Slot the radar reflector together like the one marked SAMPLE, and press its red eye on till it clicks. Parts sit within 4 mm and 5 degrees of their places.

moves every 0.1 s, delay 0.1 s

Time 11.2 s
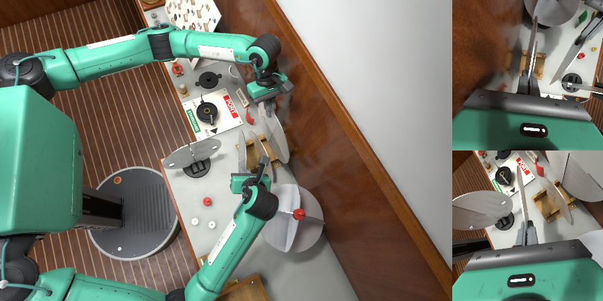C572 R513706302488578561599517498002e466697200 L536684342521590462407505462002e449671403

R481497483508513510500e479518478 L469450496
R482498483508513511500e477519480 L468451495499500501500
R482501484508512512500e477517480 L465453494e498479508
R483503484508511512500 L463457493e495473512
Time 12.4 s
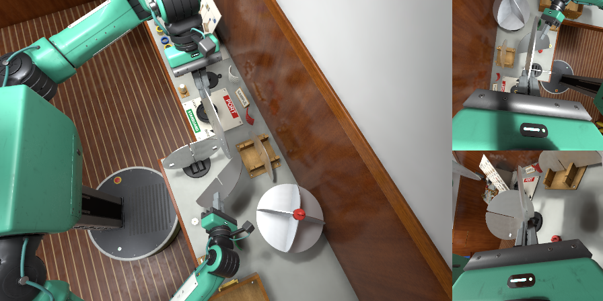C572 R492710282494547588565569468002e432715172 L485640333518590461408502462002e439645421

R487509490509508514500 L461510493499500502500
R488510490508508514500 L473509496
R489510491508507514500 L484506498
R490509492509506515500 L491503499499500500500
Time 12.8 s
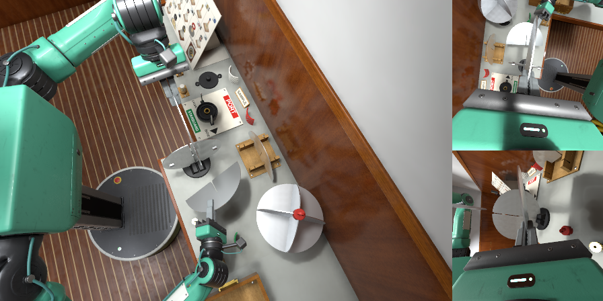C572 R487715277497534594545585471002e419719167 L468644330517590460408500462002e435647425

R490509493509505515500 L495500499
R491508493509505515500
R492507494509505514500
R493506495509504514500
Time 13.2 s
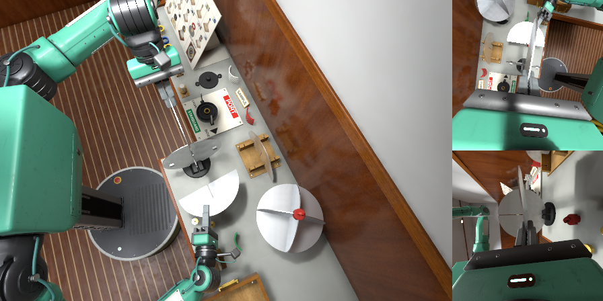C572 R483719274500520598522595480002e408722166 L465646330516590460408500462002e434648425

R494504497507503511500
R496502499505502508500
R497501499503501504500
R498500499502500502500
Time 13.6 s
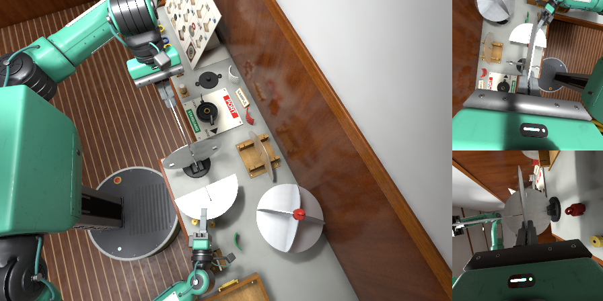C572 R481721273502510600505599490002e402725167 L466646330516590460408500462002e434648425

R498500500501500501500
R499499500
hold
hold
